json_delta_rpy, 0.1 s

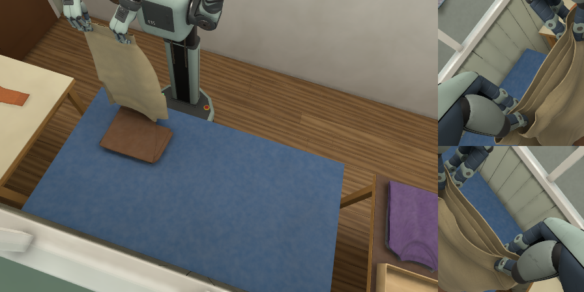R 438 -93 528, -14 12 -98, 97 23 -11, 0, tips 13 31 104, 18 43 106, 4 43 106, -11 39 102. L 438 31 526, -14 -11 -98, -96 25 10, 0, tips 13 -30 105, 18 -42 106, 4 -42 106, -11 -39 102. Base. Camera 1014 499 1175, -42 -6 -91, -30 95 7

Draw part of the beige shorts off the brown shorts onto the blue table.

{"right": {"position": {"x": -5.1, "y": 0.0, "z": -0.6}}, "left": {"position": {"x": -4.8, "y": 0.0, "z": -0.5}}}
